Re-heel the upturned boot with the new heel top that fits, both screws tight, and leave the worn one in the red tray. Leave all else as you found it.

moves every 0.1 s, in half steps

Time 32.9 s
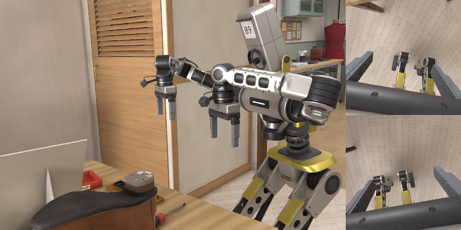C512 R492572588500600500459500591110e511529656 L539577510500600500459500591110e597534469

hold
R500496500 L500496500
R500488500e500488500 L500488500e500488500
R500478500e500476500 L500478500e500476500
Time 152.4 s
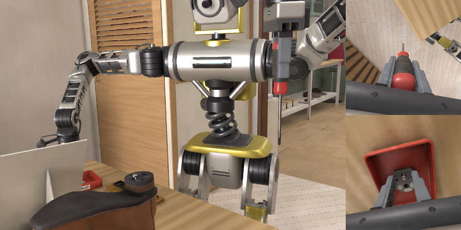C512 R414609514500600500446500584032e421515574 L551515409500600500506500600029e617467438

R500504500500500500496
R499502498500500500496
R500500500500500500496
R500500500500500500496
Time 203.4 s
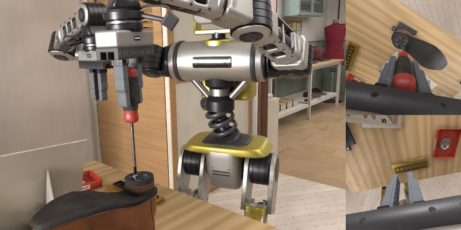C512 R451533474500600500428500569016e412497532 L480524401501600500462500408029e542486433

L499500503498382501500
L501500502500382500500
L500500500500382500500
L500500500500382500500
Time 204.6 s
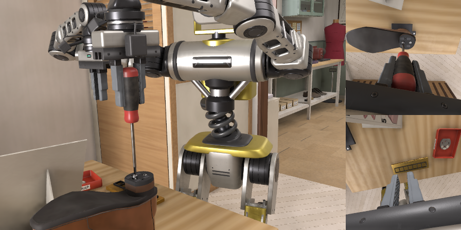C512 R451533474500600500428500569016e412497532 L479524401500600500578500563029e543484433

L498512501500448500500
L500510500500518500500
L502504499500582500500
L502504499500612500500
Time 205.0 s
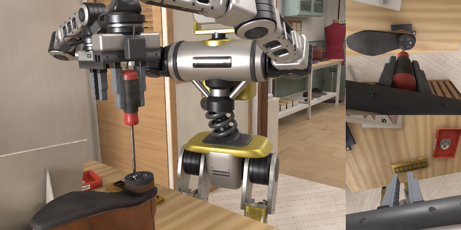C512 R451533474500600500428500569016e412497532 L479525401499600501591500541029e543485432

L502504499500618500500
L502504499499618498500
L500504500499618498500
L500504500499620498500
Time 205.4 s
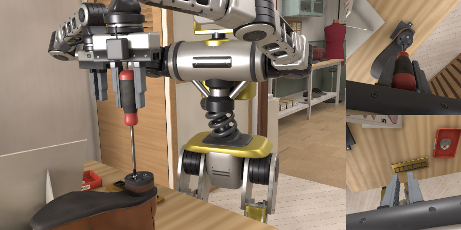C512 R451533474500600500428500569016e412497532 L480525401500600501590500456029e543486432

L502504499500620500500
L502504499500618500500e499496498
L499504498500618500500
L499504498499618498500
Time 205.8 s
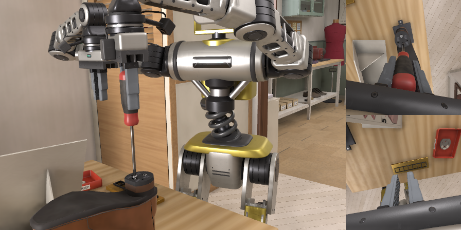C512 R451533474500600500428500569016e412497532 L480525401500600500522500403029e543486432

L499504498499618498500
L499504498500618500500
L499504498500620500500
L499504498500620500500
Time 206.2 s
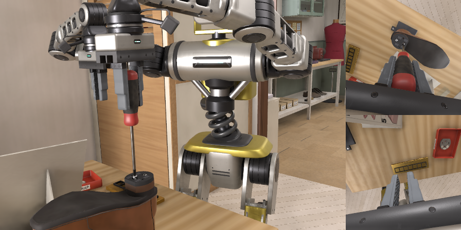C512 R451533474500600500428500569016e412497532 L480525401500600500438500421029e543487431

L500504500499618498500
L500504500499618498500
L499504498502618499500
L499504498502618499500
